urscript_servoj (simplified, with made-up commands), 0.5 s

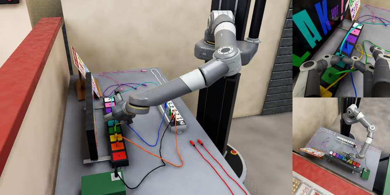R joints -28 99 -72 74 19 67 162, 610 -307 885, -28 -74 -61, -93 36 0, 4, tips 0 -15 160, 30 94 176, 0 12 160, -30 94 176. Torso joints 879. Base. Camera 1370 366 1535, -74 -47 -48, -53 85 -1
servoj([-0.4928, 1.7335, -1.2573, 1.2944, 0.3316, 1.1627, 2.8280])
rq_move(249)
set_thumb([0.000, -0.015, 0.160])
set_index([0.030, 0.094, 0.176])
set_middle([0.000, 0.012, 0.160])
set_ring([-0.030, 0.094, 0.176])
set_torso([0.879])
set_base([0.000, 0.000, 0.0000])

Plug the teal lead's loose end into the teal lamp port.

servoj([-0.5477, 1.7405, -1.2548, 1.4303, 0.5332, 0.9624, 2.7568])
rq_move(255)
set_thumb([0.000, 0.005, 0.144])
set_middle([0.000, -0.017, 0.138])
set_torso([0.880])
set_base([0.000, 0.000, -0.0001])
